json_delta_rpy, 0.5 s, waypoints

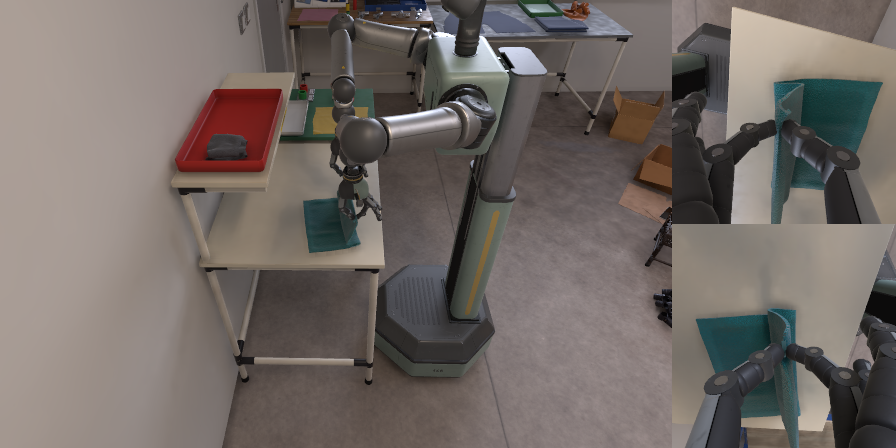R 403 -50 126, 1 0 -100, -99 -16 -1, 1, tips 0 -9 145, 23 77 145, 0 9 146, -23 78 145. L 364 188 124, -3 0 -100, 99 15 -3, 0, tips 0 5 145, 23 -78 145, 0 -12 145, -23 -88 141. Base. Camera 366 1243 1039, 4 -74 -67, -100 -3 -2

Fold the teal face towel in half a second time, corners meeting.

{"right": {"position": {"x": -64.7, "y": -3.8, "z": -2.5}, "rotation": {"roll": -0.1, "pitch": 0.3, "yaw": 0.0}, "thumb": {"thumb_x": 0.0, "thumb_y": 26.1, "thumb_z": -15.3}, "index": {"index_x": 0.0, "index_y": 1.0, "index_z": -0.1}, "middle": {"middle_x": 0.0, "middle_y": -36.1, "middle_z": -23.3}, "ring": {"ring_x": 0.0, "ring_y": -0.1, "ring_z": 0.1}}, "left": {"position": {"x": -65.6, "y": -1.6, "z": -1.6}, "rotation": {"roll": 0.3, "pitch": 8.1, "yaw": 0.1}, "thumb": {"thumb_x": 0.0, "thumb_y": -23.3, "thumb_z": -14.4}, "index": {"index_x": 0.0, "index_y": 0.4, "index_z": 0.2}, "middle": {"middle_x": 0.0, "middle_y": 33.7, "middle_z": -19.7}, "ring": {"ring_x": 0.0, "ring_y": -2.5, "ring_z": -1.3}}, "base": {"forward": 0.3, "left": 0.0, "turn_left": 0.0}}
